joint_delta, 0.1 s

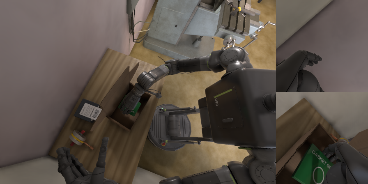R joints 36 19 -35 105 -138 81 158, 477 -52 116, 18 -8 -98, 45 89 1, 88, tips 15 -5 124, 21 97 125, 4 98 125, -13 92 122, -28 92 108. L joints 56 20 -3 96 58 -70 81, 600 156 501, 26 -97 -3, -95 -26 15, 96, tips 15 12 123, 21 -106 124, 4 -106 125, -13 -107 122, -28 -104 102. Torso joints 337. Base. Camera 493 125 869, -8 -33 -94, -99 -4 10

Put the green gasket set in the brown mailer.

R463502487469480440473485t501512502i500492501m500495500r500500500l500501499 L501500500500500500500500
